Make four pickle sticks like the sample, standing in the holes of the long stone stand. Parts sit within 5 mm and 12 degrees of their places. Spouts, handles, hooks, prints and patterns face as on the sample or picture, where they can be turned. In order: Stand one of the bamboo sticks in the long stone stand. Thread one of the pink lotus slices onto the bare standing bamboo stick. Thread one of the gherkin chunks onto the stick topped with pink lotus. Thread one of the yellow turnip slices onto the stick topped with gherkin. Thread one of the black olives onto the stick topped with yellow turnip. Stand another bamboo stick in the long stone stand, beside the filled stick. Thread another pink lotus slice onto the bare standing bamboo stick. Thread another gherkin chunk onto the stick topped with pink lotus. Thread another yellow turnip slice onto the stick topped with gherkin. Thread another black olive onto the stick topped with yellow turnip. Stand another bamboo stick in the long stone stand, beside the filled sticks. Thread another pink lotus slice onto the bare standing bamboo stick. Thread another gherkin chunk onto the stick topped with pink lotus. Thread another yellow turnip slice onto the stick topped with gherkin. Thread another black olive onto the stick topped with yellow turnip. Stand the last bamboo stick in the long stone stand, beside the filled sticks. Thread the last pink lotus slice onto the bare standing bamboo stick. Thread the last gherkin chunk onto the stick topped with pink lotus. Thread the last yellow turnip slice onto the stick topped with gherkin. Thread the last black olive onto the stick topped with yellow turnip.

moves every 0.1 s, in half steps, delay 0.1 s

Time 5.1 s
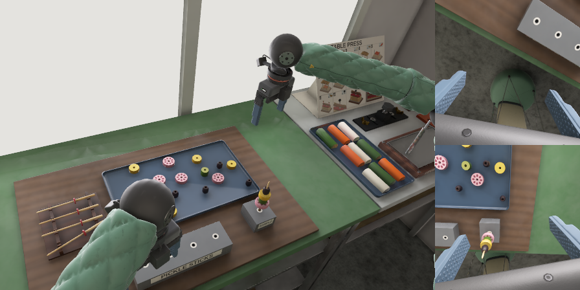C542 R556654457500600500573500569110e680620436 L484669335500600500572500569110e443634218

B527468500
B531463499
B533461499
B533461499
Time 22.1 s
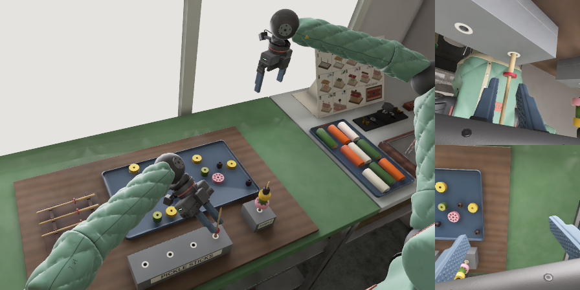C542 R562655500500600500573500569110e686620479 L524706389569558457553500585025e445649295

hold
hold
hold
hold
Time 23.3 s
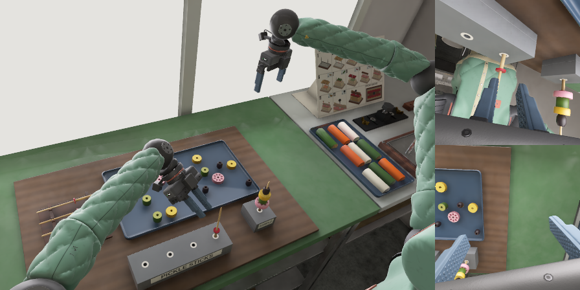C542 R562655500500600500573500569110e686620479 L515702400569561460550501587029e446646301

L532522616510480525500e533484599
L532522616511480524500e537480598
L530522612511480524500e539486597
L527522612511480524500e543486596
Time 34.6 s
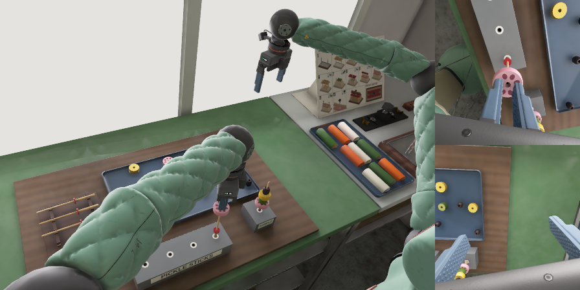C542 R562655500500600500573500569110e685620479 L524681389500600500500500600014e470593279

L499534498e492508524
L499544496
L499550496
L501554497
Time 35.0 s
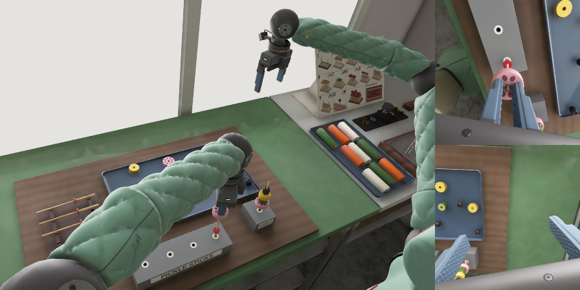C542 R562655500500600500573500569110e685620479 L524689389500600500500500600014e469595282

L501554497
L501552497
L501544497e493514529
L501534494
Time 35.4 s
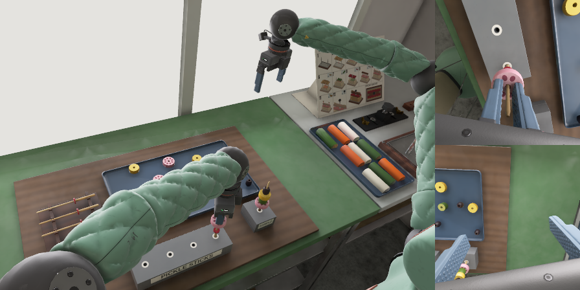C542 R562655500500600500573500569110e685620479 L524699389500600500500500600014e467598286

L501518494
hold
hold
hold
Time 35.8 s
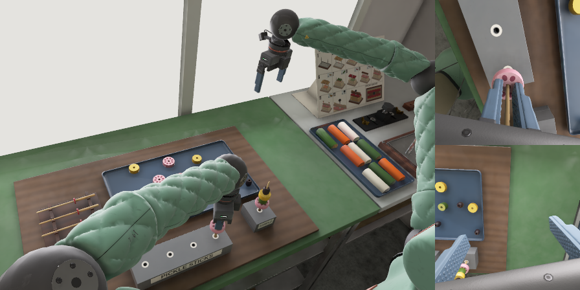C542 R562655500500600500573500569110e685620479 L524703389500600500500500600014e467598287

L502496499500500490500
L504492499501500480500
L503492498501500470500
L505494497501500466500
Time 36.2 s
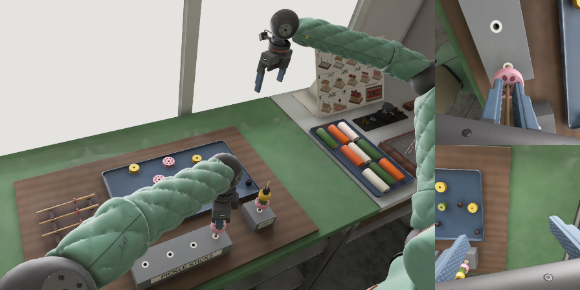C542 R562655500500600500573500569110e685620479 L525702389509600500500500600014e464601285

L505494497501500463500
L508494497501500463500
L508496497499500467500
L506498498498500472500
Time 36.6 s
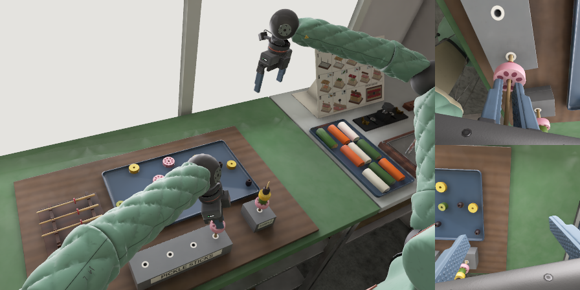C542 R562655500500600500573500569110e686620479 L526701389537593500500500600014e454618278

L503506498500500483500
L502514496e492522510
L501520497e496508512
L501522497
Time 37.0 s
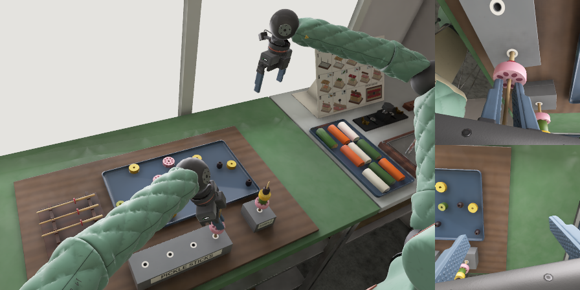C542 R562655500500600500573500569110e686620479 L526704389544590500500500600014e452622277

L501516497
hold
hold
hold
L501494497
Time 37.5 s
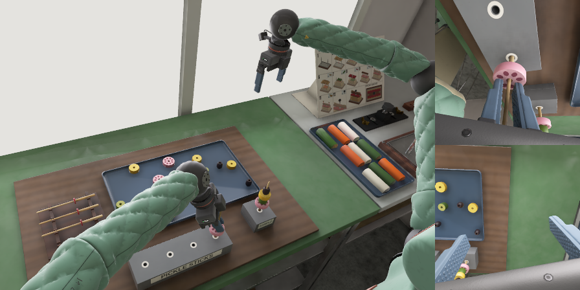C542 R562655500500600500573500569110e685620479 L526706389544590500500499600014e452623277

L498486497
L486482497
L472480497
L451476499500500500500
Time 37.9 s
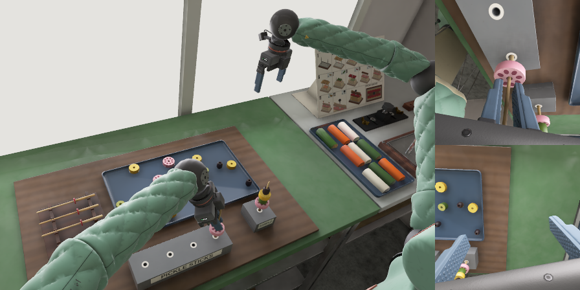C542 R562655500500600500573500569110e685620479 L525703389544590500500500600014e452622276

L438474508500500500526
L450486541499502498500e496508537
L472502577499504498500e499504585
L494514598499506498500e502506614
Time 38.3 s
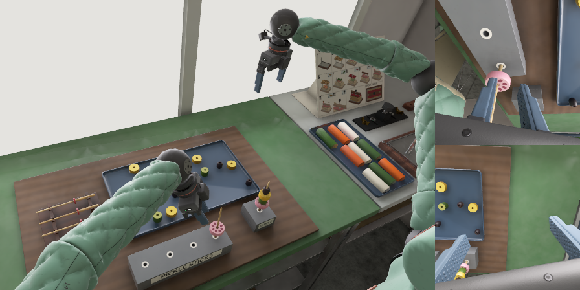C542 R562654500500600500573500569110e686620479 L514700394545589500501500600039e451624275

L503518604501506497500e505514618
L505518603501506497500e507520618
L506518598501506497500e510526614
L504520599502506499500e514528614
